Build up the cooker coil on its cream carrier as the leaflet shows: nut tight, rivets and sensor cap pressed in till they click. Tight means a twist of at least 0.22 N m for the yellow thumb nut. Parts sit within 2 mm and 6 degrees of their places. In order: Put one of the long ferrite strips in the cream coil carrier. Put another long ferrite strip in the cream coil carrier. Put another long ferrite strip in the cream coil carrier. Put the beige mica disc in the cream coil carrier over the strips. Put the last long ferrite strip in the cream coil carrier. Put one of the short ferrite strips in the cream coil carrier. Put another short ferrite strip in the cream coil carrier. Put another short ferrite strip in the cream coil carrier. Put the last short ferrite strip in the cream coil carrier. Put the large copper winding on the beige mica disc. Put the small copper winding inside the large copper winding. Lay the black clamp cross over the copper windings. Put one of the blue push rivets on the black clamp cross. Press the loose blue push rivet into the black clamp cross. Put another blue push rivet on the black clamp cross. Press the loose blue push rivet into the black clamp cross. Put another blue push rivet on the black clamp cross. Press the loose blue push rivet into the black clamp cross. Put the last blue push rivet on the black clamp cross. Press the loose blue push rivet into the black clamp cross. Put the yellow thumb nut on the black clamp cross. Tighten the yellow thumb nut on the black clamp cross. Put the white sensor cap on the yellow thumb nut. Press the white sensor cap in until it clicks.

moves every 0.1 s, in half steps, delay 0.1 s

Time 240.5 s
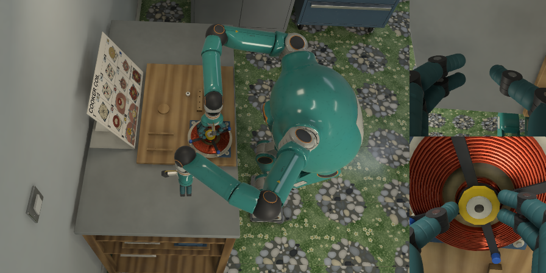C560 R521874470499600500401499486040t500471645i512529646m488529647e525806545 L496853399500600500495500600026t500522645i512479646m488479646e559793358

R500502500499508498500t500499500i500496500
R500502500499510498500t500505499i500497500m500494499
R500502500502514499500t500511497i500492498m500489498
R501502502502514499500t500517495i500489497m500486497
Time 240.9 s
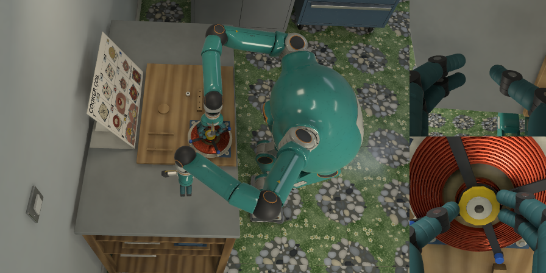C560 R521874470500600499400500492039t500472645i512528646m488529646e525806545 L496853399500600500495500600026t500522645i512479646m488479646e559793358

R501502502500514500500i500489497
R501502502500514500500i500488497m500487497
R501502502500516500500
R501502502502516499500
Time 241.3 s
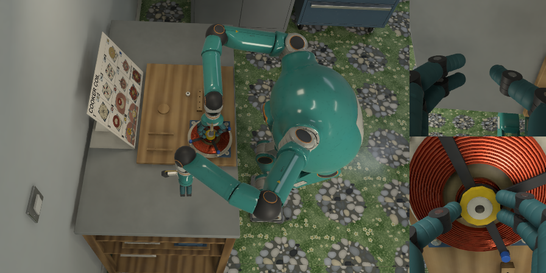C560 R521874470500600499400500502037t500474645i512527646m488528646e525805545 L496853399500600500495500600026t500522645i512479646m488479646e559793358

R500500500500494500500
hold
hold
hold
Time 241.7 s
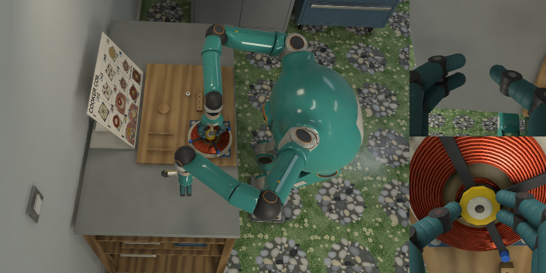C560 R521874470500600499400500500037t500474645i512527646m488528646e525806545 L496853399500600500495500600026t500522645i512479646m488479646e559793358

hold
R500500500500504500500
R500500500500508500500
R500500500500508500500
R500500500500508500500
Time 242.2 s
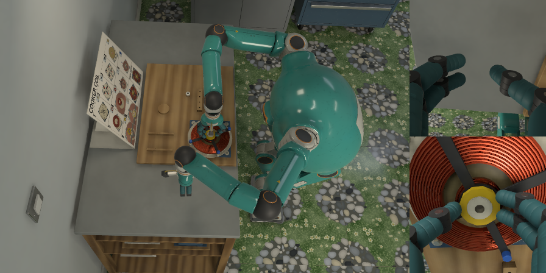C560 R521874470500600499400500503037t500474645i512527646m488528646e525806545 L496853399500600500495500600026t500522645i512479646m488479646e559793358

R500500500500508500500
R500500500500508500500
R500500500500508500500
hold
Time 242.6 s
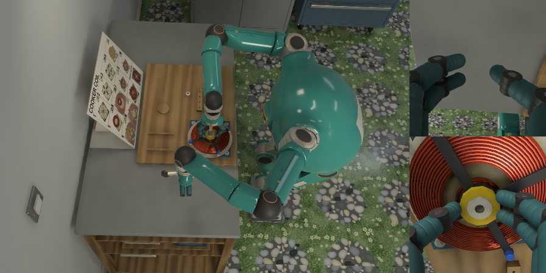C560 R521873470500600499400500508037t500474645i512527646m488528646e525806545 L496853399500600500495500600026t500522645i512479646m488479646e559793358

R500500500501504502500
hold
R500500500500502500500
hold
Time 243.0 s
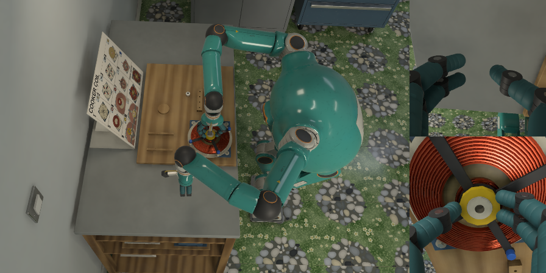C560 R521873470499600499400499510037t500474645i512527646m488528646e525805544 L496853399500600500495500600026t500522645i512479646m488479646e559793358

hold
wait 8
R500500500500506500500
R500500500500510500500
R500500500500510500500
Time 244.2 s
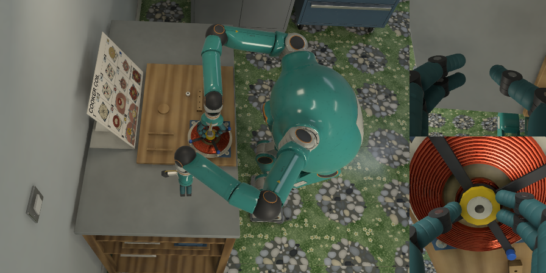C560 R521873470500600499401500511037t500474645i512527646m488528646e525806545 L496853399500600500495500600026t500522645i512479646m488479646e559793358

R500500500500510500500
R500500500500510500500
hold
hold
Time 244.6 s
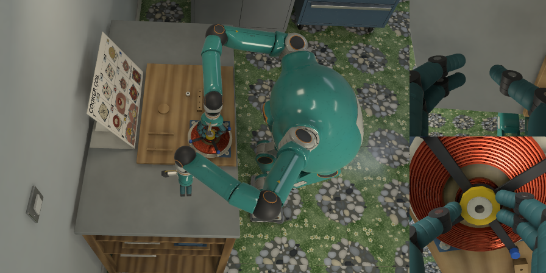C560 R521873470500600499402500517037t500474645i512527646m488528646e525806545 L496853399500600500495500600026t500522645i512479646m488479646e559793358

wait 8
Rt500508498i500494499m500493499
Rt500501500i500499500m500499500
Rt500498500i500501500m500501500
Rt500497500i500503500m500503500
Rt500497500i500503500m500503500
Ri500503500
R500500500500502500500m500501500
hold
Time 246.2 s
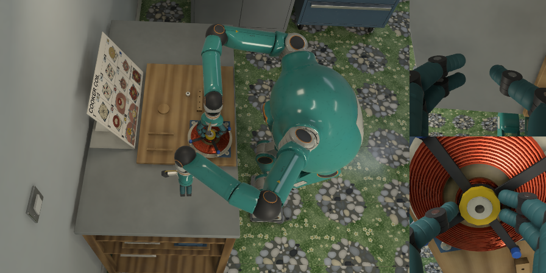C560 R521873470500600499402500518044t500470645i512530646m488532647e525805545 L496853399500600500495500600026t500522645i512479646m488479646e559793358

hold
R500498500
R500492500
R500484500t500498500
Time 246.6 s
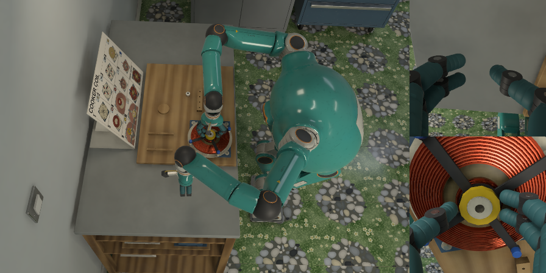C560 R521873470500600499402500519045t500470645i512531646m488532647e525805545 L496853399500600500495500600026t500522645i512479646m488479646e559793358

R500484500
R500490500
hold
hold
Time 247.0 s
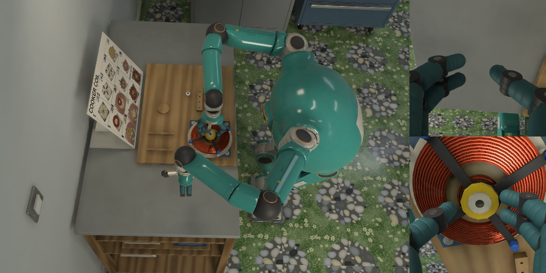C560 R521870470500600499402500519046t500468645i512531646m488532647e526804545 L496853399500600500495500600026t500522645i512479646m488479646e559793358

hold
R500488500t500508501i500492501m500491500
R497478505t500502500i500499500m500498500
R486482531501502502500t500512497i500491498m500490498
R474492562t500505500i500495500m500495500e507486554
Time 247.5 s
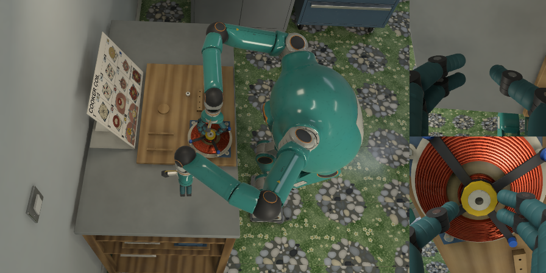C560 R521868470500600499402500519038t500472646i512528647m488527647e526803545 L496853399500600500495500600026t500522645i512479646m488479646e559793358

R461496588502504499500
R454498605499504498500t500502502i500497501m500497501
R451502610499504498500t500502500i500498500m500498500
R450500613502504499500t500514495i500489497m500489497
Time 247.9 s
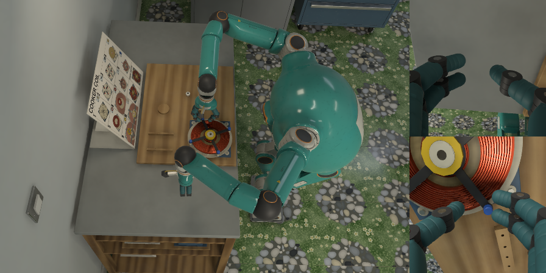C560 R513867488500600499402500522028t500477645i512523647m488522647e529802562 L496853399500600500495500600026t500522645i512479646m488479646e559792358

R450502613502504501500t500501500i500498500m500498500
R450506608501504502500t500506498i500495499m500495499e533502571
R453516603500504500500t500494502i500503501m500504501e533508561
R458524591500506500500m500503501e527514548
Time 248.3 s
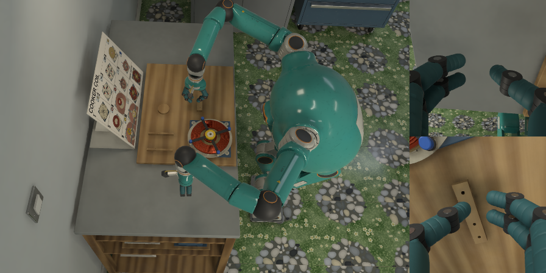C560 R502867513499600500403500525017t500483644i512518646m488517646e536803581 L496853399500600500495500600026t500522645i512479646m488479646e559793358

R472536560i500503501e517514530
R490546530502504499500
R496528509
hold
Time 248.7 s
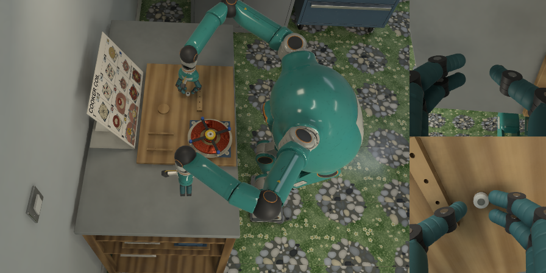C560 R496875527500600500404500528023t500480645i512520646m488520647e540807588 L496853399500600500495500600026t500522645i512479646m488479646e559792358

hold
hold
R500506500
R501512502500498500500
R501516502
